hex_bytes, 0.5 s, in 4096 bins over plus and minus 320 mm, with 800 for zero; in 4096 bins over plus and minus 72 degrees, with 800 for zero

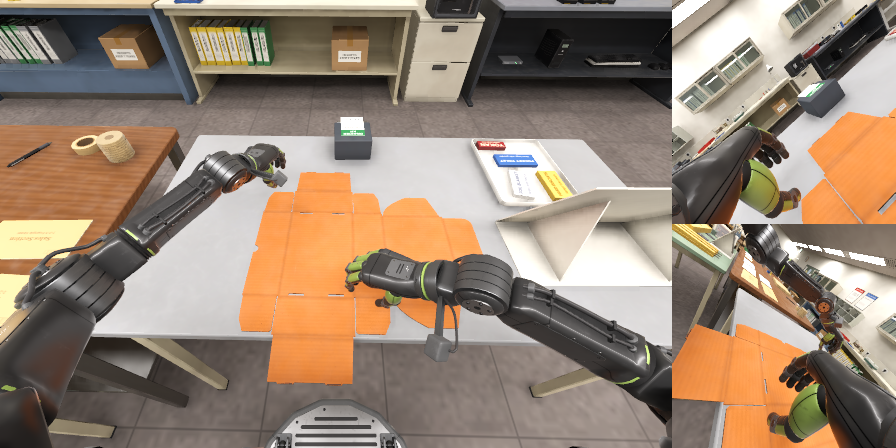R 59 502 244, -22 96 15, -84 -26 47, 44, tips 15 17 124, 21 77 125, 4 76 125, -12 77 122, -28 79 109. L -159 498 591, 9 93 37, -23 38 -90, 44, tips 15 -18 124, 21 -76 125, 4 -76 125, -12 -77 122, -28 -79 109. Base. Head 0 50. Camera 1364, 0 77 64, 100 0 0

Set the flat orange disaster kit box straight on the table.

9727BF8B381D8487468AD8008008008008008008008008008008008008008008008346F793B81B7BE7358AD800800800800800800800800800800800800800800800800800800800800
